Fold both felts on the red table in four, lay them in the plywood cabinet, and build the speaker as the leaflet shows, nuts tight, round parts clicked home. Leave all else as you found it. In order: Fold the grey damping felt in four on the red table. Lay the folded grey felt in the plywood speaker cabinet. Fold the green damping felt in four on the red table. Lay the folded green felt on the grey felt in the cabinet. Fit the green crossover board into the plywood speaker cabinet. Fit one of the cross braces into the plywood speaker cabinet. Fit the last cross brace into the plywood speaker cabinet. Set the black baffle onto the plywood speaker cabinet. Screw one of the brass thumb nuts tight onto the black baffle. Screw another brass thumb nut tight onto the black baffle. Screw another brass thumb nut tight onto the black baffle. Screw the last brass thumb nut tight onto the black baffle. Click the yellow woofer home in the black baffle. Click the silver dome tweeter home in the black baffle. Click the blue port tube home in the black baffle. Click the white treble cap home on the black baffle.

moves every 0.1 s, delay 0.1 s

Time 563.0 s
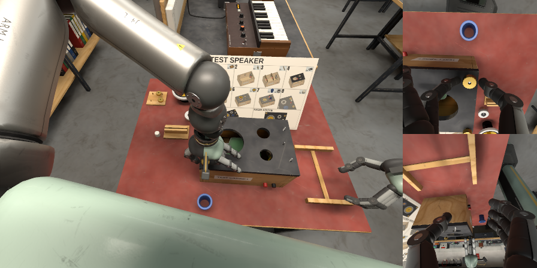C558 R607630285443582507488500401070t500455645i523544647m500543647r477543647e643554207 L504629305500600500400500501033t500526644i523397629m500475646r477398629e444525333

L499500499501449500500
L499499499500468500500
L499499499500488500500
hold
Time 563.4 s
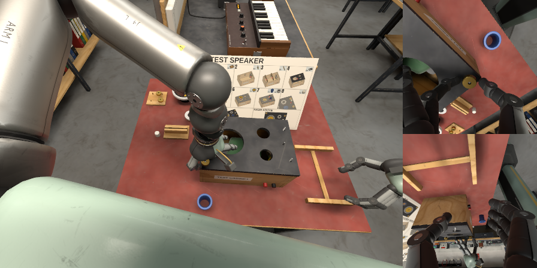C558 R607630285443582507488500401070t500455645i523544647m500543647r477543647e643554207 L504629305500600500422500437033t500526644i523397629m500475646r477398629e444528334

hold
Lm500501500
Lt500496500m500505500
Lt500493500m500508500
Lt500490500m500510500
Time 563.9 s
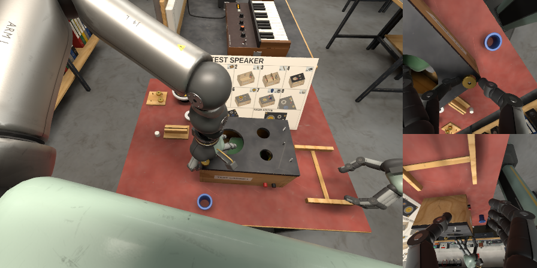C558 R607630285443582507488500401070t500455645i523544647m500543647r477543647e643554207 L504629305499600500424500435029t500524644i523397629m500478646r477398629e444528334

Lt500496499i500502501m500509497r500501501
Lt500488495i500505504m500523490r500504504
Lt500478489i500506505m500536479r500506505
Lt500475487i500506505m500538477r500507506
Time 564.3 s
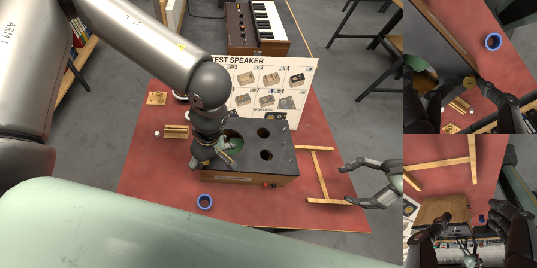C558 R607630285443582507488500401070t500455645i523544647m500543647r477543647e643554207 L504629305500600500424500435021t500520644i523401631m500481646r477400631e444528334

L498499499500502500500t500473487i500506505m500540476r500507505
L498499499500511500500i500507505m500540477r500505504
L499499499500523500500t500474488i500507504r500504503e501494499
L499499499500536500500i500507504r500505503
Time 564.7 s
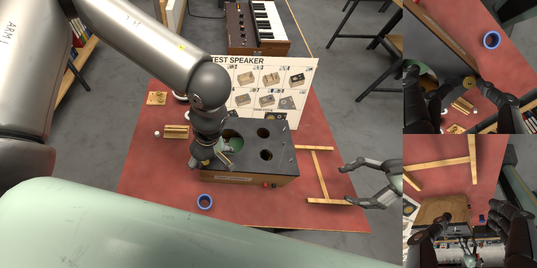C558 R607630285443582507488500401070t500455645i523544647m500543647r477543647e643554207 L504630305500600500417500445020t500519644i523408637m500482646r477408638e444528334

L499499499500546500500i500507504r500503502
L499499500499550500500i500506503
L499499500499551500500i500506503r500502501e501493498
L499499499500551500500i500505503r500502501
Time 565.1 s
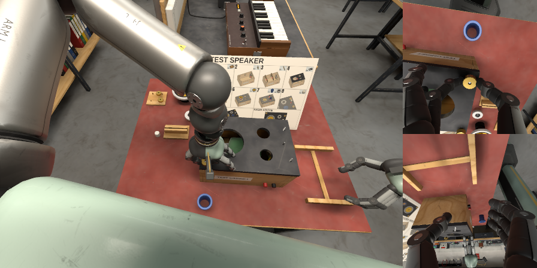C558 R607630285443582507488500401070t500455645i523544647m500543647r477543647e643554207 L504630305500600500401500510020t500519644i523417642m500482646r477412640e445526333

L499499499500552500500
L499499499500552500500i500504502r500503501e502493498
L499499499500551500500
L499499499500552500500t500474487r500504502
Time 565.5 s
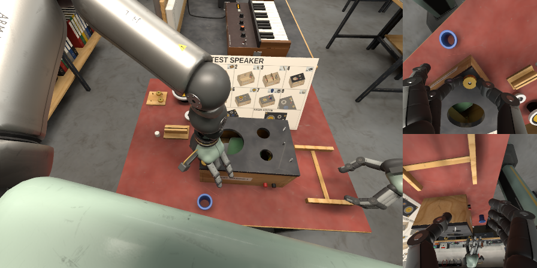C558 R607630285443582507488500401070t500455645i523544647m500543647r477543647e643554207 L504630305500600500436500577020t500520644i523421645m500482646r477416642e445523332

L499498499500552500500r500505502e502493497
L499498499500551500500
L499499499500551500500e502494498
L499499499499551500500r500502501
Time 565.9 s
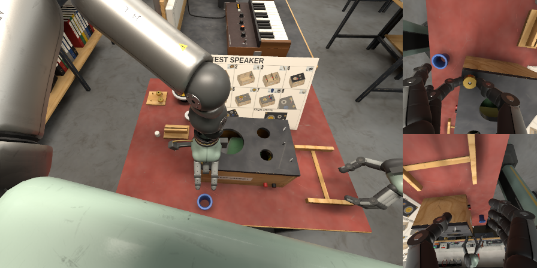C558 R607630285443582507488500401070t500455645i523544647m500543647r477543647e643554207 L504629305500600500508500600020t500520644i523422645m500482646r477421644e446520331

L499498499500552500500e503492497
L499498498500552500500
L499499498500551500500
L499499498500551500500e502493497
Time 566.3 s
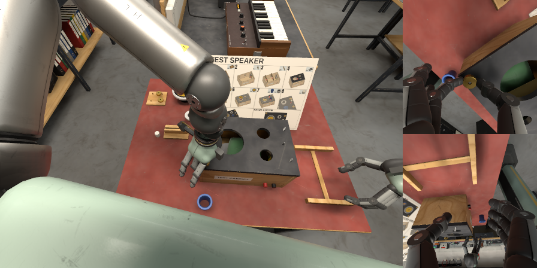C558 R607630285443582507488500401070t500455645i523544647m500543647r477543647e643554207 L504630305500600500576500565020t500520644i523422645m500482646r477422645e447517330

L498498498500552499500
L498498498499551500500e502492496
L498499498499551500500
L498498498500551500500
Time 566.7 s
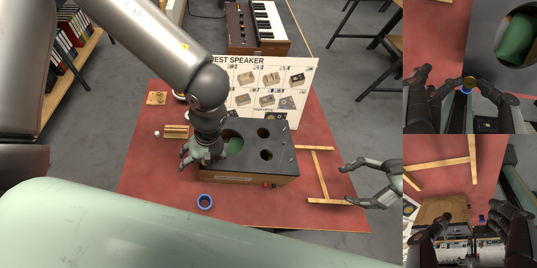C558 R607630285443582507488500401070t500455645i523544647m500543647r477543647e643554207 L504629305500600500600500493020t500520644i523422645m500482646r477422645e448514328

L498498498500551500500e503493497
L498499498500551500500
L498498499500552500500e503492496
L498498499499552500500
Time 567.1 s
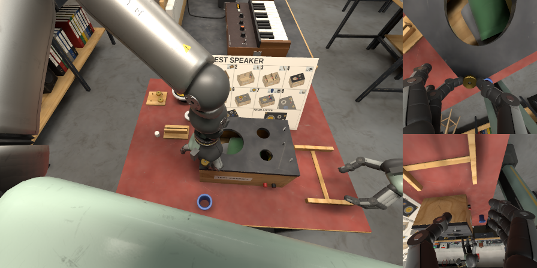C558 R607630285443582507488500401070t500455645i523544647m500543647r477543647e643554207 L504630305500600500566500425020t500519644i523422645m500482646r477422645e450512327

L497499499499551500500
L497498499500552500500e503492495
L497498499500550500500
L497498499500541500500
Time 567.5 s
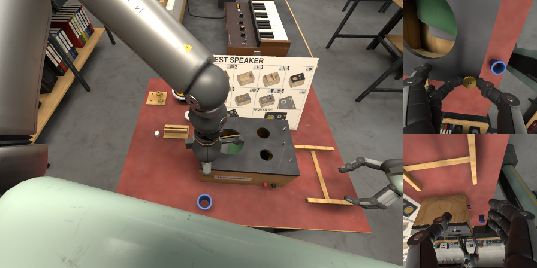C558 R607630285443582507488500401070t500455645i523544647m500543647r477543647e643554207 L504629305500600500495500400020t500520644i523422645m500482646r477422645e451509325

L497498499500529500500
L497498499500515500500
L498498499500505500500
hold
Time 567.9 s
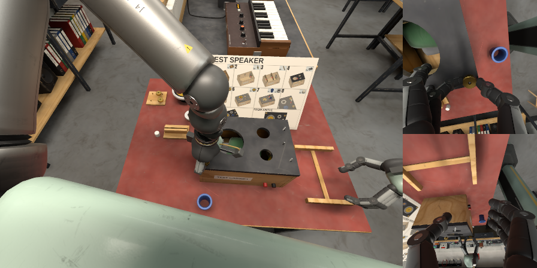C558 R607630285443582507488500401070t500455645i523544647m500543647r477543647e643554207 L504629305500600500459500409020t500519644i523422645m500482646r477422645e452507324

hold
Lt500486495m500522491
Lt500501500m500501500
Lm500499500
L498499500
Lt500500499
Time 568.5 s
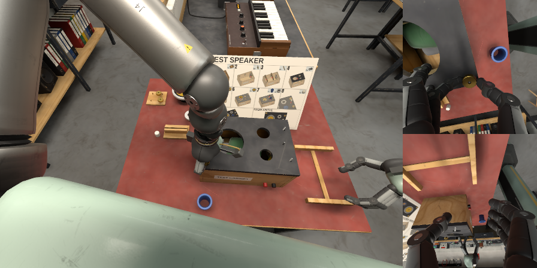C558 R607630285443582507488500401070t500455645i523544647m500543647r477543647e643554207 L504629305500600500459500409024t500521644i523422645m500479647r477422645e452507324

Lt500501500m500500499
Lt500503500m500498500
Lt500504500m500497500
Lt500503500m500498500
Li500490495m500498500r500490495
Li500486492r500486492
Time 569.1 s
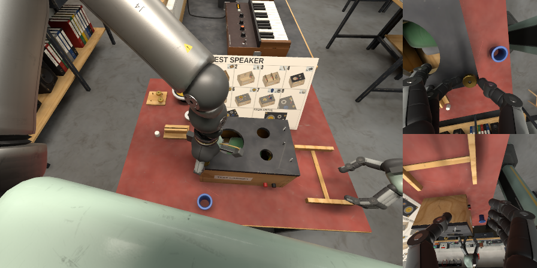C558 R607630285443582507488500401070t500455645i523544647m500543647r477543647e643554207 L504629305500600500459500409030t500525644i523422645m500477646r477422645e452507324

Lt500501501i500486492m500499500r500484490
L499499499500488500500i500488492m500499500r500487491e502499500
L499500499500467500500i500491493r500490493
L499500499500453500500t500501500i500492494r500493495
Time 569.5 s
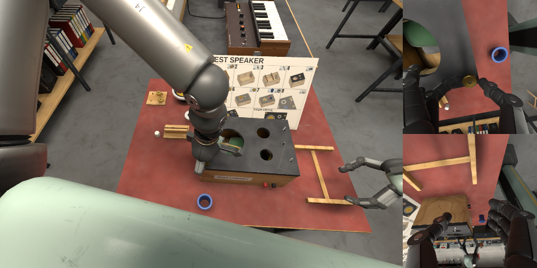C558 R607630285443582507488500401070t500455645i523544647m500543647r477543647e643554207 L504629305500600500466500406033t500526645i523407636m500476646r477406636e452507324

L499500499500449500500r500495496e496507504
L499499499500448500500
L499499499501447500500i500498498
L499499499501447500500r500499499e498506504
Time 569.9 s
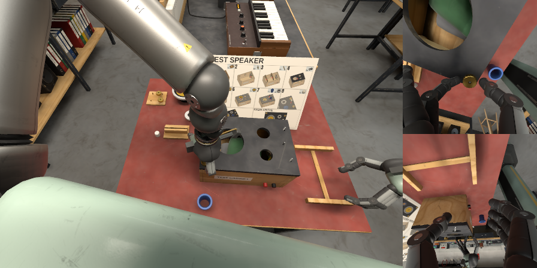C558 R607630285443582507488500401070t500455645i523544647m500543647r477543647e643554207 L504629305500600499538500408034t500527645i523399630m500475646r477398630e450510326

L499500499500447500500
L499500499500448500500
L499499499501447500500e498506503
L499499499501447500500
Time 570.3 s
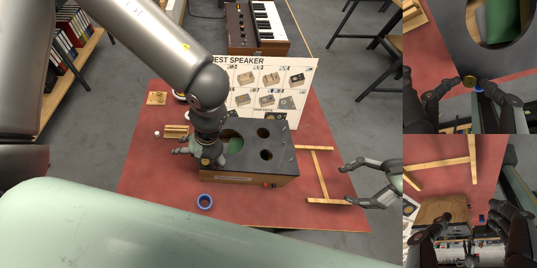C558 R607630285443582507488500401070t500455645i523544647m500543647r477543647e643554207 L504630305500600499593500463034t500527645i523398629m500475646r477398629e449514328

L499499499500448500500e498505503
L499500499500448500500
L499500499501448500500
L499500500501448500500e498506503
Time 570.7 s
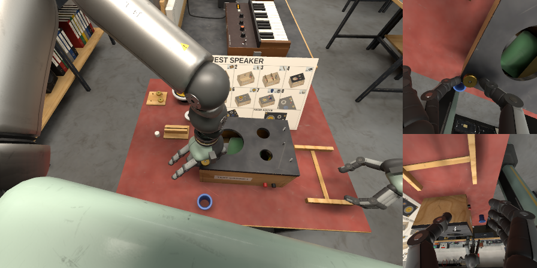C558 R607630285443582507488500401070t500455645i523544647m500543647r477543647e643554207 L504630305500600500591500541034t500527645i523398629m500475646r477397629e448516329

L499499500500448500500
L499499499500448500500
L499499499501448500500e499505503
L499500499501448500500
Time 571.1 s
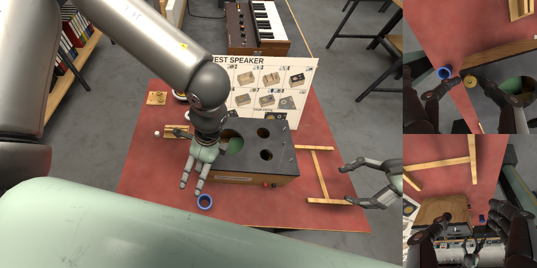C558 R607630285443582507488500401070t500455645i523544647m500543647r477543647e643554207 L504629305500600500536500593034t500527645i523398629m500475646r477397629e446519331

L499500499500448500500
L499500499500459500500e498504502
L498499499500480500500
L498499499
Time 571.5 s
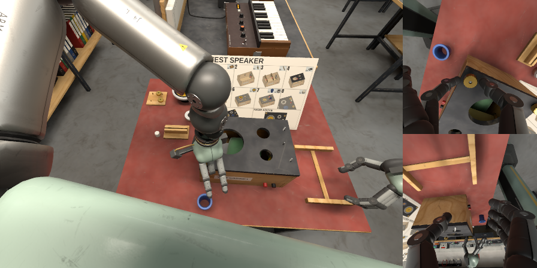C558 R607630285443582507488500401070t500455645i523544647m500543647r477543647e643554207 L504630305500600500465500594034t500527645i523398629m500475646r477397629e446521331

hold
hold
Lt500497500m500503500
Lt500494500m500506500
Lt500490500m500509500
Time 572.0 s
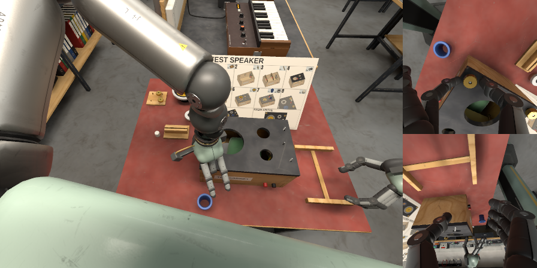C558 R607630285443582507488500401070t500455645i523544647m500543647r477543647e643554207 L504629305500600500461500592032t500526645i523398629m500477646r477397629e446521331

Lt500497500m500501500
Lt500492497i500501501m500513495r500502502
Lt500481492i500503503m500530486r500506505
Lt500471485i500505505m500542474r500506505
Li500506505r500506505
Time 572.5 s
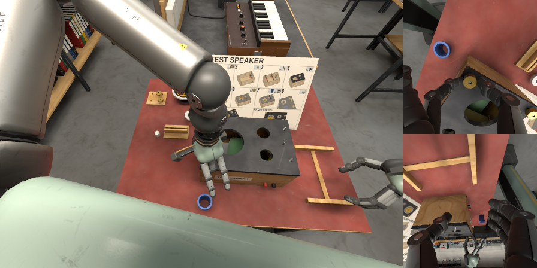C558 R607630285443582507488500401070t500455645i523544647m500543647r477543647e643554207 L504629305500600500461500592021t500521644i523399630m500482646r477399631e446521331

L499499499500505500500t500470485i500506505m500541475r500506505
L499499499500514500500i500506505r500507505
L499499499500525499500i500507505r500507505
L499499499500535499500t500471486i500507505r500506504
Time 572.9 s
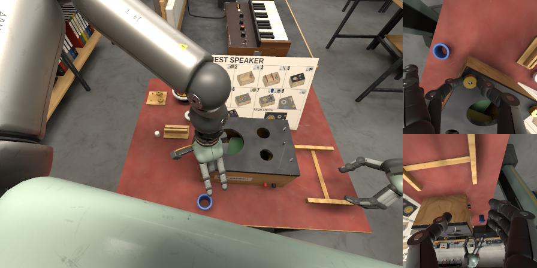C558 R607630285443582507488500401070t500455645i523544647m500543647r477543647e643554207 L504630305500600500470500595020t500520644i523405636m500483645r477407637e446521331

L499499499500541500500r500506504e504493497
L499499499500544500500i500505503r500504502
L499498499500544500500
L499498499500544500500
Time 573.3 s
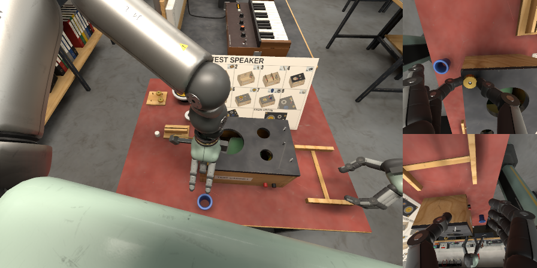C558 R607630285443582507488500401070t500455645i523544647m500543647r477543647e643554207 L504630305500600500527500596020t500520644i523412641m500483645r477414642e446519330

L499499499500544499500i500503501r500503502e504492496
L499499499500544499500r500504502
L499498499500544500500i500503501
L499498499500544500500i500504502
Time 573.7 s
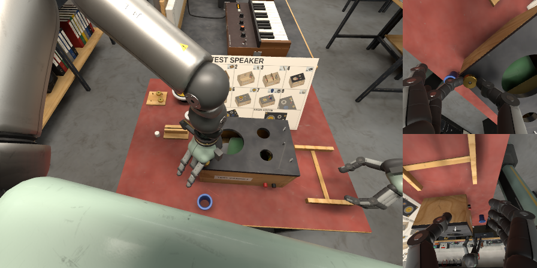C558 R607630285443582507488500401070t500455645i523544647m500543647r477543647e643554207 L504630305500600500581500559020t500520644i523417643m500482646r477417643e447516329

L499499499500545499500i500505502r500502501
L499499499500545499500e503494497
L499498499500544500500
L499498499500543500500
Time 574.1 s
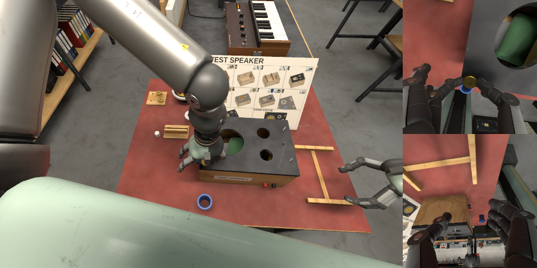C558 R607630285443582507488500401070t500455645i523544647m500543647r477543647e643554207 L504630305500600500600500496020t500520644i523422645m500482646r477420645e448514328

L499499499500544500500
L499499499500544499500e502493496
L499498499500543499500
L498498499500544500500
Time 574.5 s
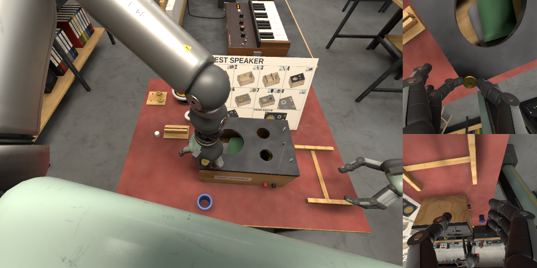C558 R607630285443582507488500401070t500455645i523544647m500543647r477543647e643554207 L504630305500600500576500435020t500520644i523422645m500482646r477421645e450512327

L498499499500539500500
L499498499499530500500
L498498499499519500500
L498499499500509500500
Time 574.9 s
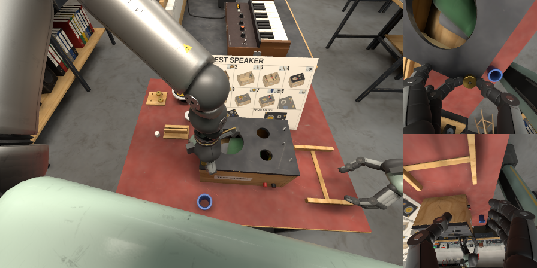C558 R607630285443582507488500401070t500455645i523544647m500543647r477543647e643554207 L504630305500600500530500405020t500520644i523422645m500482646r477421645e450510326

hold
hold
L499498499500504499500
L498498499500509499500e501496497
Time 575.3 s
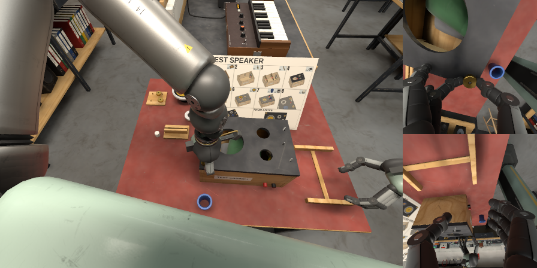C558 R607630285443582507488500401070t500455645i523544647m500543647r477543647e643554207 L504630305499600500522500403020t500520644i523422645m500482646r477421645e451510326

L498498499500511500500
L499498499500510500500
L499499499500506500500
hold
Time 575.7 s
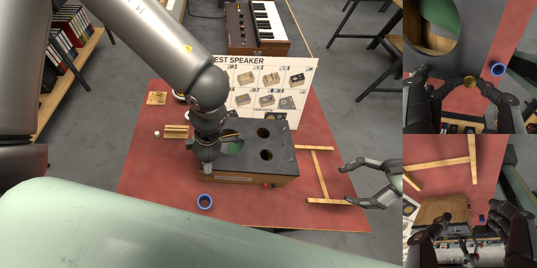C558 R607630285443582507488500401070t500455645i523544647m500543647r477543647e643554207 L504630305500600500509500400020t500520644i523422645m500482646r477421645e451509325

hold
L498498499499507500500
L498498499499513500500
L498499499500515500500
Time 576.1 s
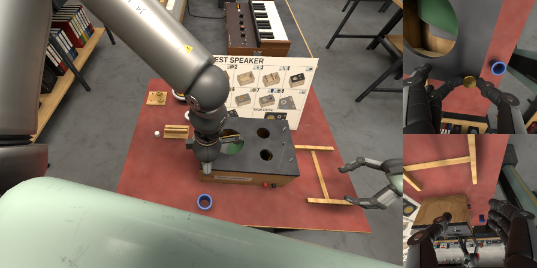C558 R607630285443582507488500401070t500455645i523544647m500543647r477543647e643554207 L504630305500600500504500400020t500520644i523422645m500482646r477421645e451509325

L499498499500515500500
L499498499500515500500
L499499499500514500500
L499498499500509500500
